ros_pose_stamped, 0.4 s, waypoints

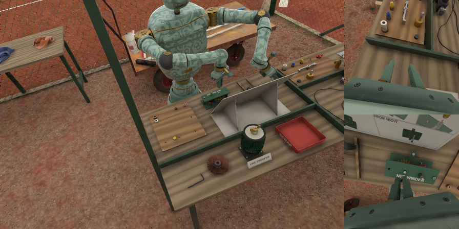R 455 71 107, 0 0 -100, 37 -93 0, 8. L 526 417 75, 4 63 -77, 100 -7 -1, 37. Base. Camera 1354 -483 1025, -66 16 -73, 39 91 -15
right_pose: {position: {x: 0.4549, y: 0.0714, z: 0.1067}, orientation: {x: 0.982, y: 0.187, z: -0.001, w: 0.002}}
right_gripper: {position: 0.0084}
left_pose: {position: {x: 0.5257, y: 0.4167, z: 0.0749}, orientation: {x: -0.690, y: -0.640, z: -0.245, w: 0.231}}
left_gripper: {position: 0.0375}
base: {forward: 0.0000, left: 0.0000, turn_left: 0.000}

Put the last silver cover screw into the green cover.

right_pose: {position: {x: 0.4650, y: 0.1138, z: 0.0850}, orientation: {x: 0.973, y: 0.229, z: -0.001, w: -0.001}}
right_gripper: {position: 0.0000}
left_pose: {position: {x: 0.5257, y: 0.4167, z: 0.0748}, orientation: {x: -0.690, y: -0.640, z: -0.245, w: 0.231}}
base: {forward: 0.0001, left: 0.0002, turn_left: 0.000}
